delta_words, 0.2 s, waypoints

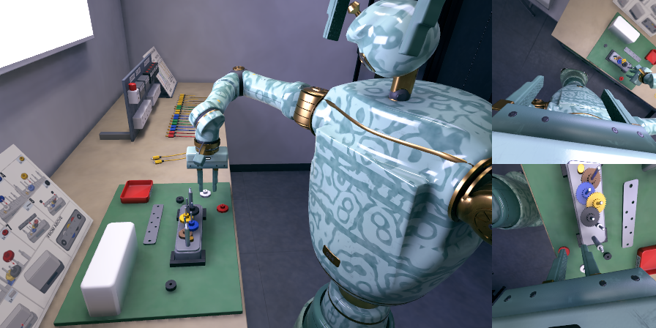R -92 494 754, -1 100 0, -99 -1 -10, 28. L 142 36 384, -16 98 -8, -44 0 90, 110. Base. Camera 631, 2 48 88, 100 -4 0

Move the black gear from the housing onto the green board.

R left 23 up 6 near 34 tipaway 0 L down 1 near 1 tipaway 0 B500500500
